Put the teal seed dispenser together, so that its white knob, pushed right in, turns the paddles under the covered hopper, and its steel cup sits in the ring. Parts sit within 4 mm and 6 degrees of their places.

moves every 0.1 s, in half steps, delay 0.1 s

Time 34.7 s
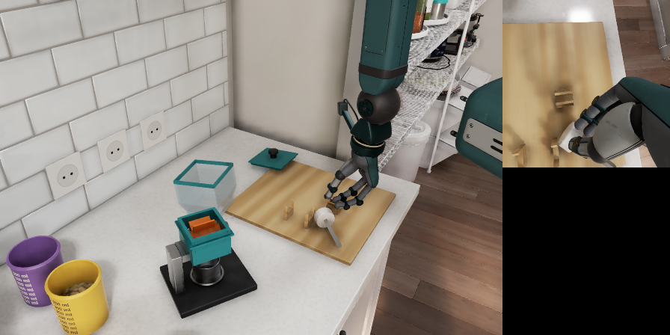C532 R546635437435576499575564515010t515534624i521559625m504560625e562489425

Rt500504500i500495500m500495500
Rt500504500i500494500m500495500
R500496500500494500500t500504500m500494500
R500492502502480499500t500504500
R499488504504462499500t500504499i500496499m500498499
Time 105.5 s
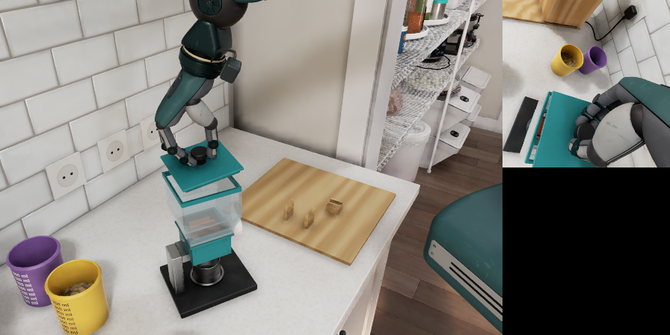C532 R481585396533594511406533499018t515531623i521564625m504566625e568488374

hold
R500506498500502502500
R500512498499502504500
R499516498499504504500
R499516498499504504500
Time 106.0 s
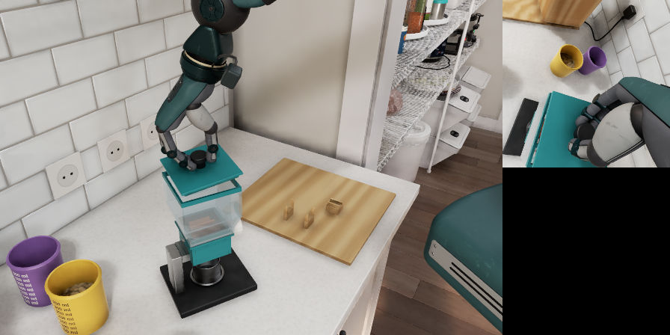C532 R480587396532594510405532501018t515531623i521564625m504566625e568488374

R499510498
R499506496
R500508498
R502510500
R501512502
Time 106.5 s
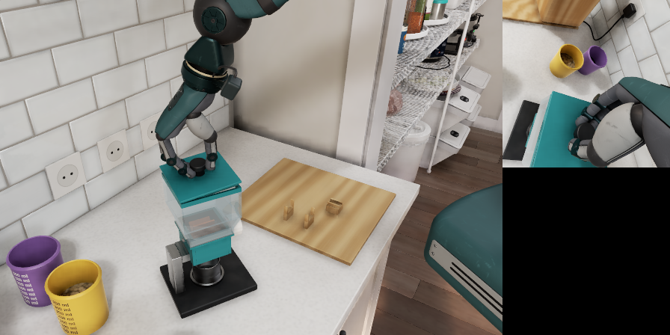C532 R480590395531595509405531502018t515531623i521563625m504566625e567488374

R501512502
hold
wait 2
R501500502t500502500m500498500
R503498505t499500500m500500501
R501494504t500498500i500502500m500502500
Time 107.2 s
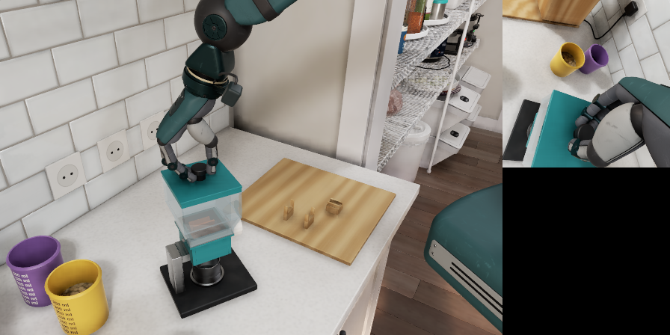C532 R480592395530595509405530502018t515531624i521563625m504566626e566489374

R500490502t500496500i500505500m500504499
R496480499t500491500i500511500m500509499
R494466499t500498500i500503500m500501499
R497450497t500492500i500507500m500505500
R506438493t500493500i500506500m500504500
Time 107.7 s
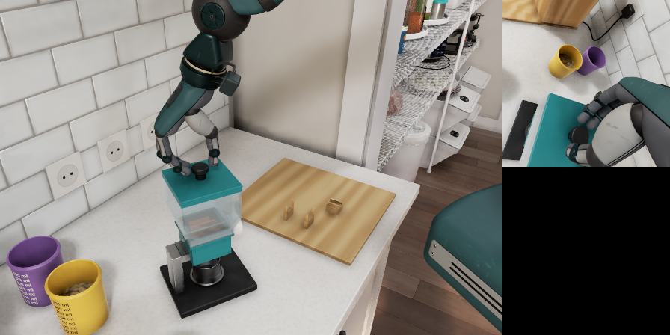C532 R480588395530595510405530502032t515524624i521571625m504573625e567488374

R534440488t500486500i500513500m500512500
R561450484t500494500i500505500m500504500
R575454481t500486500i500513500m500513500
R572458483t500495500i500504500m500503500
R557468485t500485500i500514500m500514500
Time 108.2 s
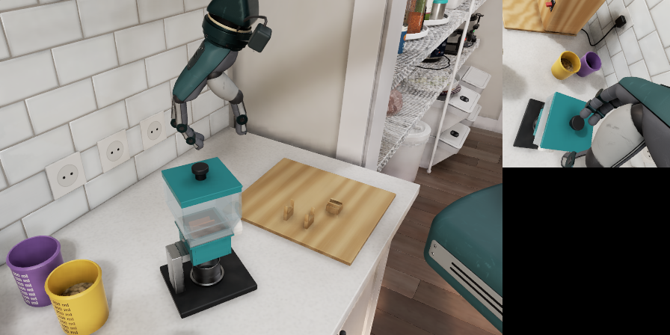C532 R490573392530595510405530502054t515513624i522582625m504582625e582481370

R542476490
R522488495
Rt500497500
R500500500
R500500500
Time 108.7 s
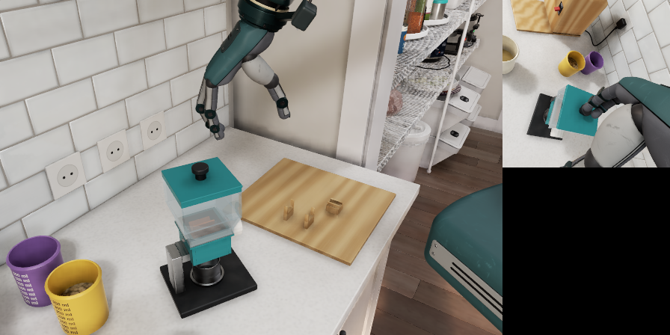C532 R500567389530595510405530502082t515498624i522595625m504596625e592477367

hold
hold
hold
hold
hold
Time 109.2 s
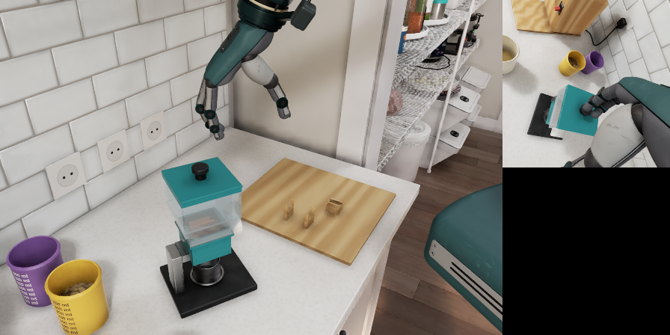C532 R500567389530595509405530502083t515498624i522595625m504596625e592477367

hold
hold
hold
hold
hold
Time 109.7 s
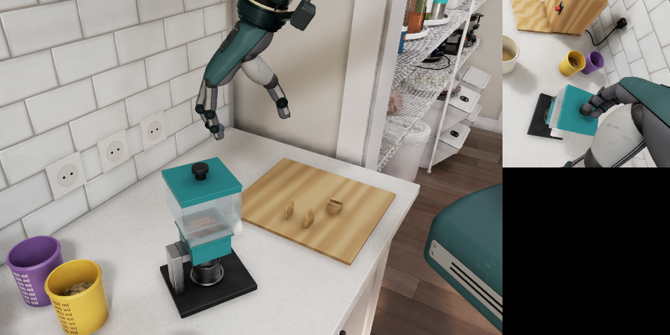C532 R500567389531595509405530502083t515498624i522595625m504596625e592477367

done
